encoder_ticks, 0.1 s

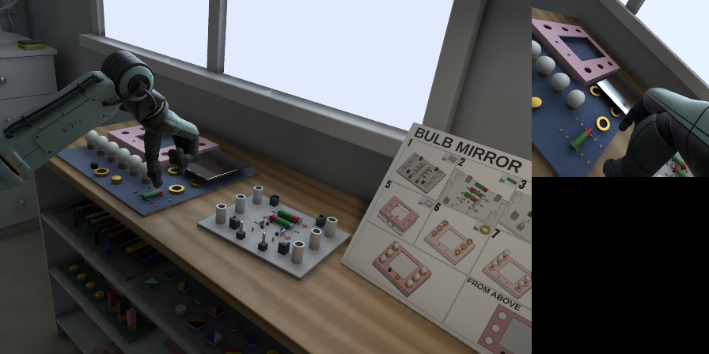R joints 10 -7 126 12 -84 -21, 497 -11 83, 0 -3 -100, 97 22 -1, 34, tips 20 19 148, 19 93 150, 8 52 89, -13 48 80. Torso joints 615. Base. Camera -21 -716 498, 69 58 -43, 67 -74 9
2158,1972,3479,2186,1087,1815,34,20,19,148,19,93,150,8,52,89,-13,48,80,615,0,0,2048

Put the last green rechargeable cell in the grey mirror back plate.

2082,1931,3504,2094,1126,1969,35,19,20,148,19,93,150,8,52,89,-13,48,80,615,0,0,2048
